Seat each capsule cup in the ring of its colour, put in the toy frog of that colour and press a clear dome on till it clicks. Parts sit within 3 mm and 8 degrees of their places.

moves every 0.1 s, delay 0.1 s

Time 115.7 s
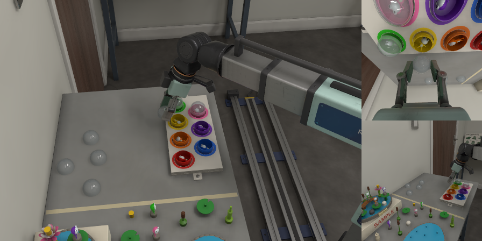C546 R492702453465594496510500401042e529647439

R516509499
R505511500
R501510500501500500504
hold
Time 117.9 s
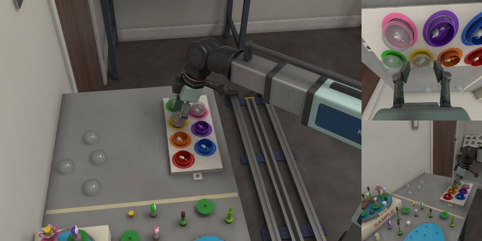C546 R499705453474596497511500401056e533649438

R499490500502500479460
R499495500501500488460
R500498500500500495464
hold
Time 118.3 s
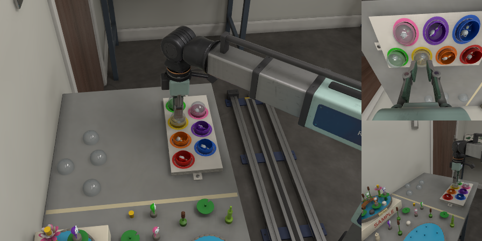C546 R499701453499600500511500401016e519643438

R500500500500500500500
R500502500
R500507500
R500512500
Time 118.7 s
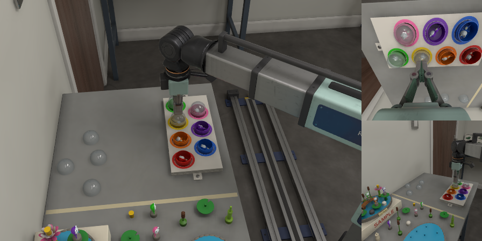C546 R499701453500600500511500401000e519643438

R500511500
R500509500
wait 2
R500500500
R498492499
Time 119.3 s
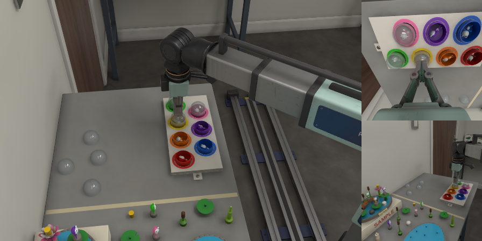C546 R499702453499600500511501401000e519644438

R489488494
R478486487500500500540
R460493477500500500540
R447500470500500500540
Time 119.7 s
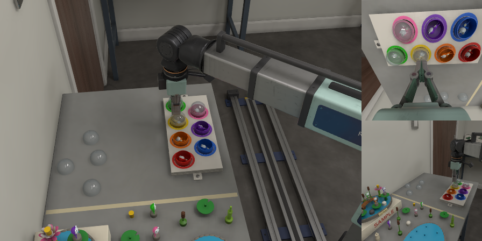C546 R496699451500600500511500401000e516642437

R437505464500500500540
R434507462500500500529
R432508461
R432509461
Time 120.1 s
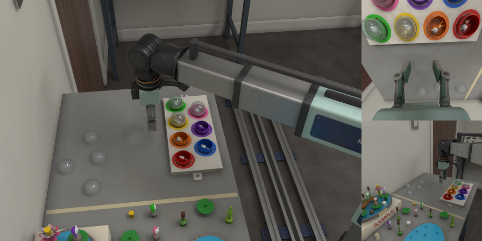C546 R477700440500600500511500401060e499642428

R432509461
R435509463
R443507467
R455507474
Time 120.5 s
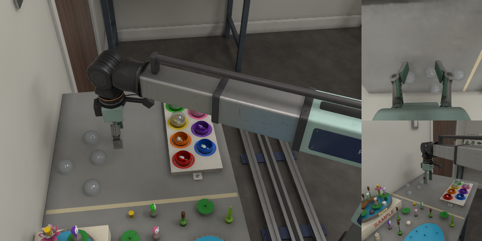C546 R455703428500600501511501401062e478645418

R472508483
R486510492
hold
R499504500
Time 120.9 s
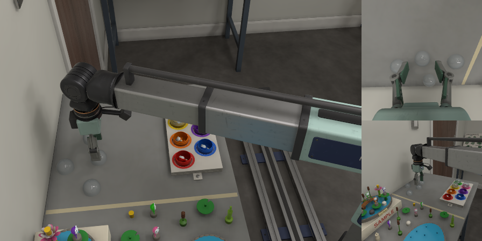C546 R443705421500600501511500401062e466647412

hold
hold
R501511500
R502521499
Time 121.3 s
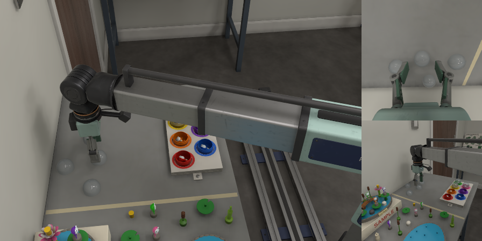C546 R443706421500600500511500401062e466648412

R502525499
R501521500
R501512500
hold
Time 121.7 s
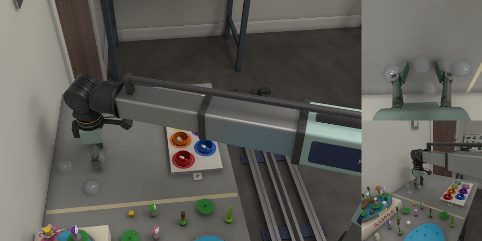C546 R443714420500600500511500401062e467654412

hold
R500500500500500500474
hold
hold
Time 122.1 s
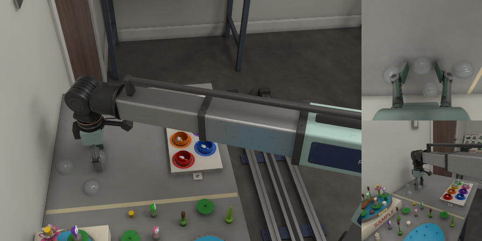C546 R444714421500600500511500401060e467655412

hold
hold
hold
hold
R500500500500500500494
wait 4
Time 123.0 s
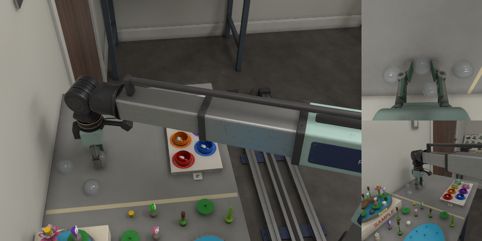C546 R443714421500600500511500401042e467655412

R507490501
R517480501
R537476503
R555480505
R569487506
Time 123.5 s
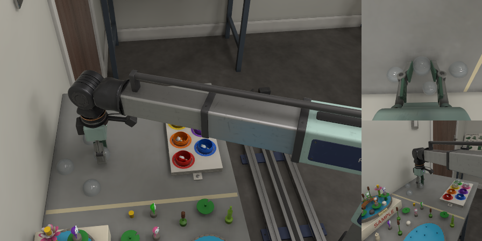C546 R448709421500600500511500401042e472651412

R576491507
R578493507
R578494507
R578494508
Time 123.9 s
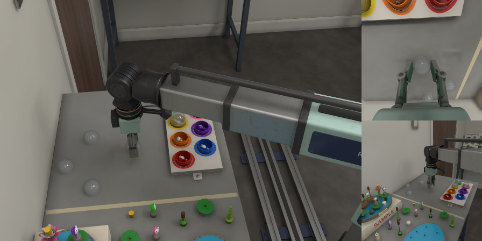C546 R472706423500600500511500401042e495648413

R578494507
R578494507
R576495507
R566496506
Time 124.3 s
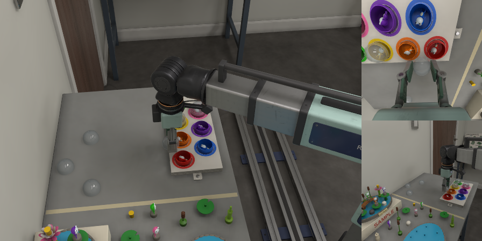C546 R497704426499600500511500401042e520646414

R553497505
R532502503
R516508502
R505511501
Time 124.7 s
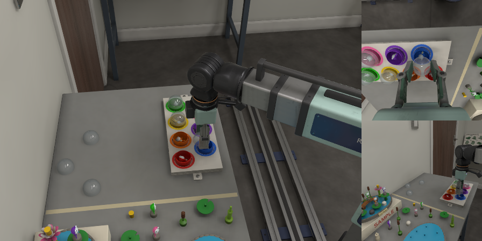C546 R517703428500600500511500401042e538645414

R501510500
hold
hold
hold
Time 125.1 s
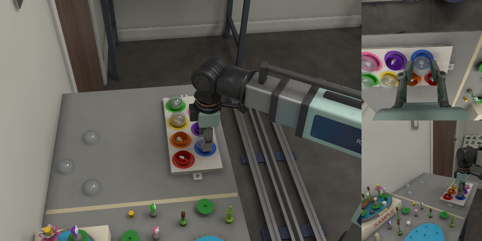C546 R518706428500600500511500401042e539647414

hold
R500505500
R501508500500500500514
R501508500
R501505500
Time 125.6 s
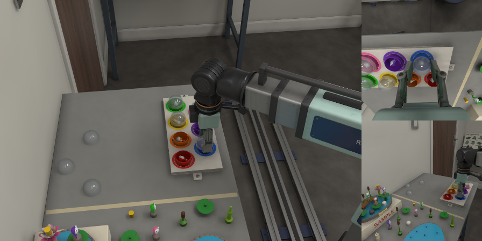C546 R518707428500600500511500401042e539648414

hold
R500498500
R500488500
R499479500
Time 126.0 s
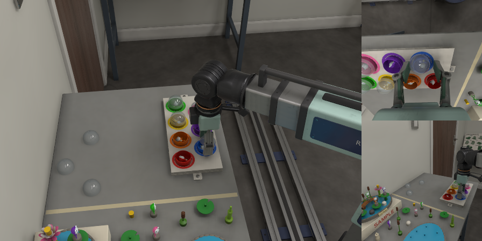C546 R518708428500600500511500401056e539649414

R499477500
R499483500500500500460
R499490500500500500460
R500495500500500500460
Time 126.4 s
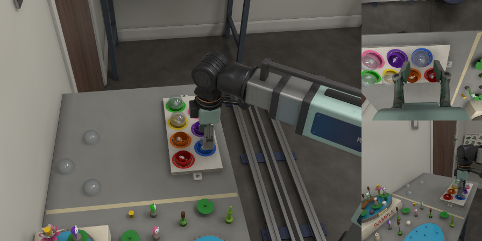C546 R518702428500600500511500401056e539644414

hold
R500500500500500500460
R500501500500500500479
R500502500
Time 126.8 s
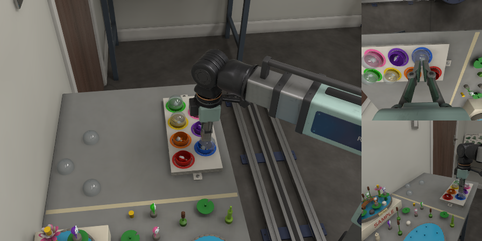C546 R518701428500600500511500401000e539643414

R500507500
R500512500
R500511500
hold
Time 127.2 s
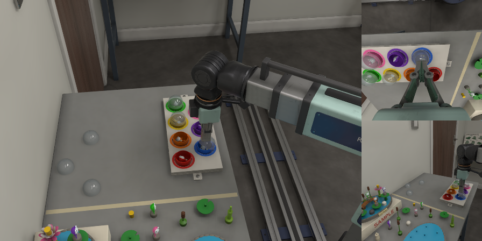C546 R518702428500600501511501401000e539644414

hold
hold
R500500500
R500493500499499501540
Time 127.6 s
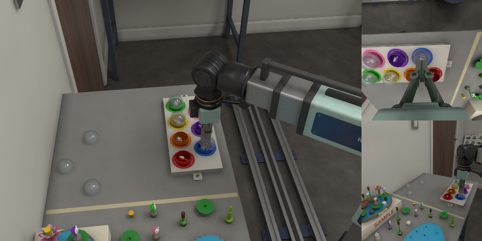C546 R518702428500600501511501401000e539644414

R502490502495494505540
R505492504492487511540
R508498507488479518540
R510502509487473524538
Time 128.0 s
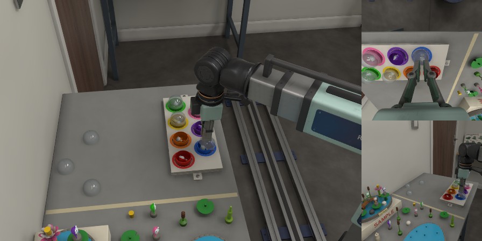C546 R518700428495600496516497401018e542643416

R511503510487471528500
R511504510488471530500
R509504509491474528500
R508504507493479525500
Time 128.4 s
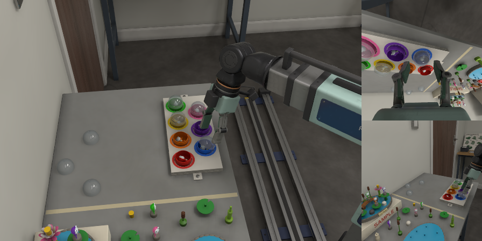C546 R522701431472593477547492412056e556646427

R505502505496486517500
hold
hold
hold
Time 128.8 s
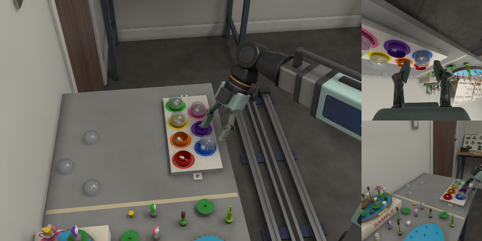C546 R524702433457583464564500423056e564652435

hold
R496508496
R493514493
R491518492
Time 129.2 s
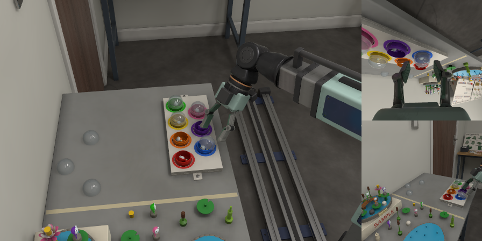C546 R523703433457583464565500424056e564652435

R492516493
R494512495
R496508496
R497505498
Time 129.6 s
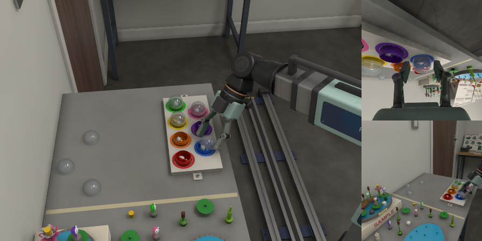C546 R521708430457583464565500424056e562657433

hold
hold
R500500500500500500482
hold
hold
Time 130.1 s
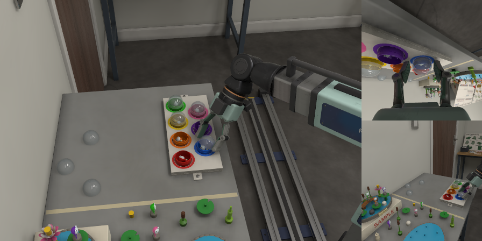C546 R520709430457583464565500424056e561658432

hold
hold
hold
hold
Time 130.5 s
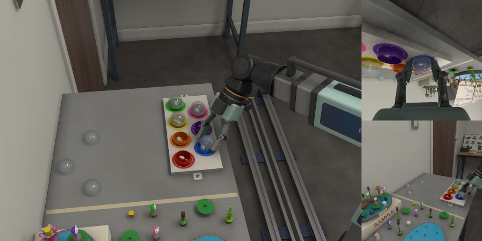C546 R520709430457583464565500424045e561657432

R500499501500500500504
R501497501
R502495502
R502494502
R502496501
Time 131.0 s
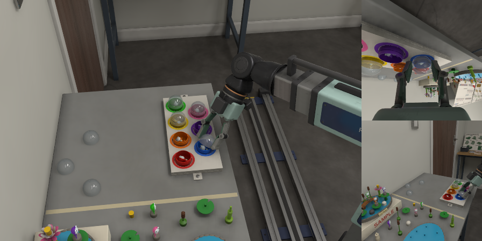C546 R521708430457583464565500424046e561657433

hold
hold
hold
R499496499505500494500
R498493498511500487500
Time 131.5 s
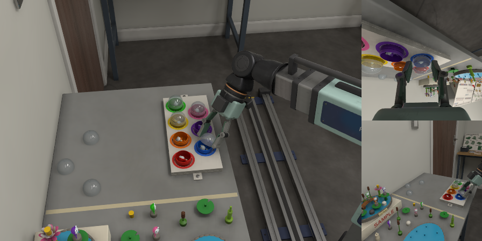C546 R521707430457583464565500424046e562656433

R496491496517500480500
R494493495521500476500
R493496494521500475500
R492500494521500476500
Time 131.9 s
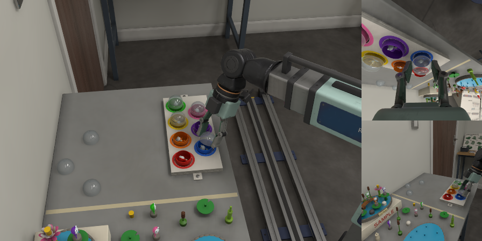C546 R520705429473594477565500424046e554649426

R493503495517500481500
R495505496512500486500
R498504498507500492500
hold
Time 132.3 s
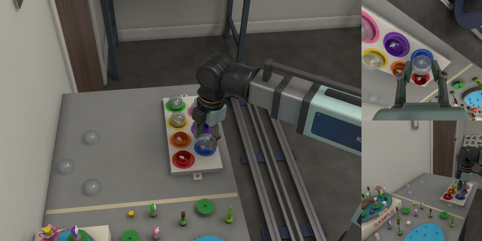C546 R518705428496600498565500424046e540647415

hold
hold
hold
R499502499
R499503499
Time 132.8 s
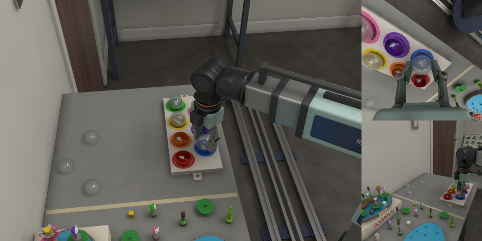C546 R518706427500600500565500424046e539647414

R499505499
R500505500
R500505500
R500504500
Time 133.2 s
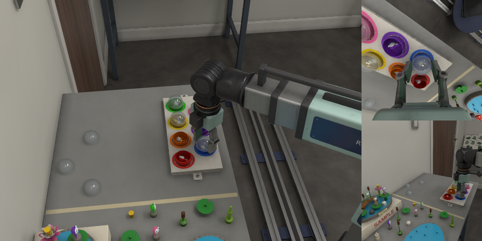C546 R517707427500600500565500424046e538648414

R500503500
hold
hold
hold
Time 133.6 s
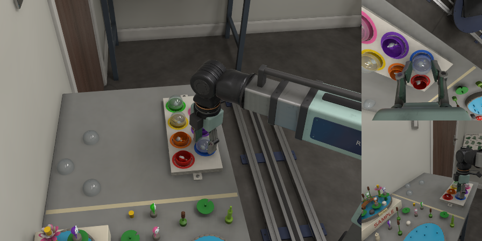C546 R517708427500600500565501424046e538649414

R500500500
hold
hold
hold
R500501500500500500510
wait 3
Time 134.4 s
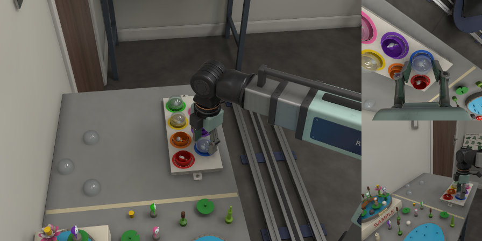C546 R517708427500600500565500424056e539649414

R500496500
R500486500
R500478500
R500479500
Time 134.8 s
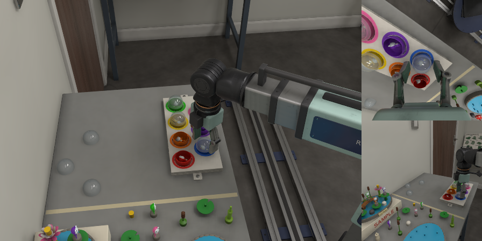C546 R517706427500600501565501424056e539648414

R500486500500500500460
R500493500500500500460
R500497500500500500460
R500499500500500500460
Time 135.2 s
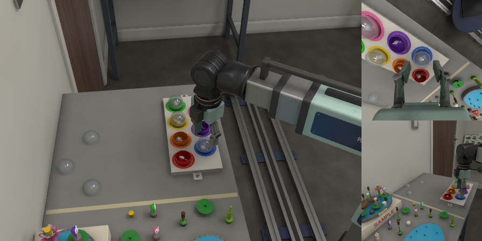C546 R517701427500600501565501424046e539643414

R500500500500500500464
hold
R500503500
R500509500
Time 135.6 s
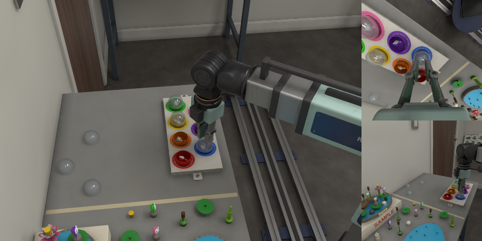C546 R517701427500600501565501424016e539643414

R500512500
R500510500
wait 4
R500499500
R498492500
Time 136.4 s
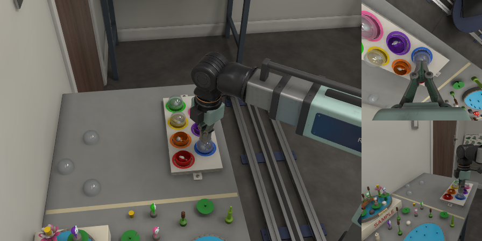C546 R517702427499600501565501424000e539644414

R488487495
R474486489500501500540
R455492481500502500540
R439499475500502500540
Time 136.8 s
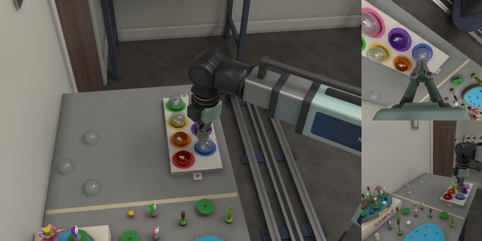C546 R514699426500600501565501424000e536642413

R429504471499502500540
R425507469499502500540
R425507469499502500522
R425507468500502500500
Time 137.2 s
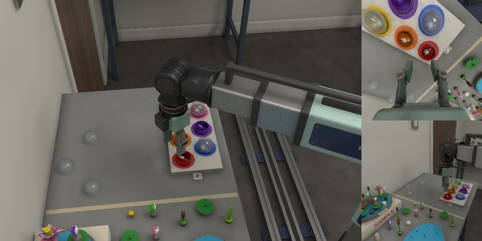C546 R493699417500600500563500422053e516642407

R425507468500502500500
R424507468500502501500
R424507468500502501500
R427507469500502501500
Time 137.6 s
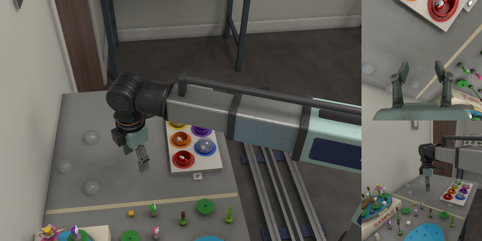C546 R468702407501600501561500421062e492644399

R436507473
R448506478499502500500
R468508486
R484509493
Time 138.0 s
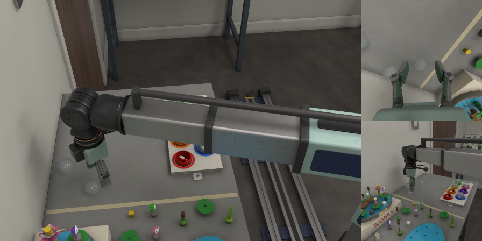C546 R446704397500600501559500419062e470646391

R495508498
hold
hold
hold
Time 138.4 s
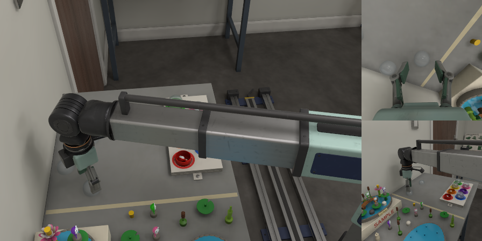C546 R442706396500600500559500419062e466648390

R501511500
R502520500
R502525500
R501521500
